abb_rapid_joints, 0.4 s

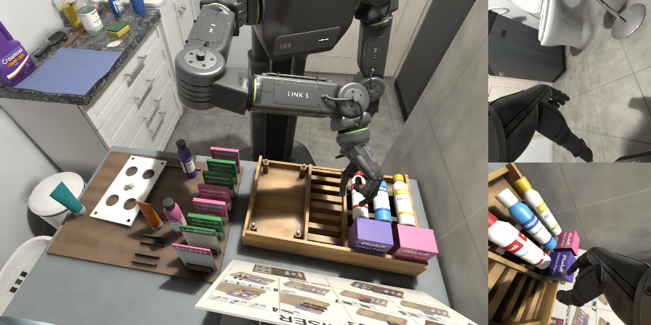R joints 88 27 -100 104 36 -72 39, 578 -58 922, 36 -44 -82, 77 64 -1, 18, tips 12 17 105, 13 61 105, 5 36 62, -8 33 56, -17 33 50. L joints 14 14 -110 22 67 -54 137, 83 319 391, -47 -15 -87, 25 -97 3, 81, tips 13 10 103, 18 -89 104, 3 -90 105, -11 -90 102, -24 -88 86. Torso joints 682. Base. Camera 822 -338 1428, -62 12 -78, 24 97 -4
T_ROB_R: MoveAbsJ [88.4,27.2,-100.0,104.5,36.3,-72.0,38.6], vmax, fine, tool0;
T_ROB_R: g_MoveTo 18.4;
T_ROB_R: Set_thumb [12.4,17.5,104.7];
T_ROB_R: Set_index [12.9,60.7,105.3];
T_ROB_R: Set_middle [5.4,36.2,61.9];
T_ROB_R: Set_ring [-8.0,33.5,55.6];
T_ROB_R: Set_little [-17.4,33.2,49.9];
T_ROB_L: MoveAbsJ [14.0,13.8,-109.7,22.1,67.2,-54.0,136.7], vmax, fine, tool0;
T_ROB_L: g_MoveTo 80.6;
T_ROB_L: Set_thumb [12.6,10.4,103.3];
T_ROB_L: Set_index [17.7,-89.0,104.3];
T_ROB_L: Set_middle [3.3,-89.5,105.2];
T_ROB_L: Set_ring [-10.5,-90.1,102.1];
T_ROB_L: Set_little [-23.7,-87.9,85.7];
Set_torso [681.9];
Set_base [0.0,0.0,0.0];

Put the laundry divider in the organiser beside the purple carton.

T_ROB_R: MoveAbsJ [86.1,47.1,-94.4,112.1,39.0,-71.0,51.5], vmax, fine, tool0;
T_ROB_R: g_MoveTo 12.3;
T_ROB_R: Set_thumb [12.9,20.9,104.3];
T_ROB_R: Set_index [12.5,57.5,104.9];
T_ROB_R: Set_middle [5.4,36.1,61.9];
T_ROB_R: Set_ring [-9.0,33.5,55.6];
T_ROB_R: Set_little [-17.2,33.3,49.9];
T_ROB_L: MoveAbsJ [13.8,13.7,-108.9,21.8,66.6,-54.0,136.5], vmax, fine, tool0;
T_ROB_L: Set_thumb [12.6,10.3,103.3];
Set_base [-0.2,0.0,0.0];
